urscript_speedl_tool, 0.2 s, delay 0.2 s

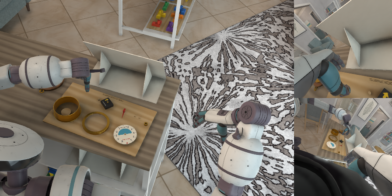R 325 1060 724, -1 100 0, -74 -1 67, 119, tips 21 -14 152, 30 130 154, 6 130 154. L -249 1193 1110, 0 100 2, 28 2 -96, 69, tips 22 -13 153, 33 -102 155, 9 -102 155. Base. Camera 2143, 4 76 65, 100 -6 0

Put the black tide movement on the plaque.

speedl(in_tool([0.000, 0.000, 0.000, 0.00, 0.00, 0.00]), a=5) # right
rq_move(0) # right
set_thumb([0.000, 0.000, 0.000]) # right
set_index([0.000, 0.000, 0.000]) # right
set_middle([0.000, 0.000, 0.000]) # right
speedl(in_tool([0.092, 0.140, 0.033, -0.03, -0.02, -0.38]), a=5) # left
rq_move(117) # left
set_thumb([0.000, 0.004, 0.000]) # left
set_index([0.000, -0.008, 0.000]) # left
set_middle([0.000, 0.000, 0.000]) # left
set_base([0.000, 0.000, 0.00])
